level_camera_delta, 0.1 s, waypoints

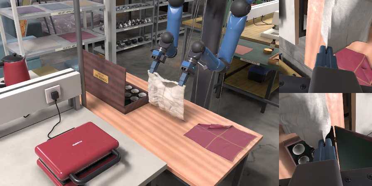R 101 657 1484, -38 84 -38, -59 -54 -59, 2. L 259 657 1324, -38 84 -38, 60 54 59, 2. Base. Camera 927, 2 48 88, 100 -3 0

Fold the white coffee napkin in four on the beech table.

R500488502497500502498 L501488502498500503498 B500500500
